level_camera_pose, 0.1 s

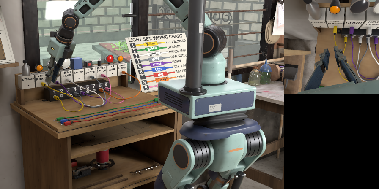R -377 385 1675, -36 90 24, 56 0 83, 19. Camera 530, 0 26 97, 100 -1 0
R406596669464590524556500583019

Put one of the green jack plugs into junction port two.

R410598662460590515536501593019
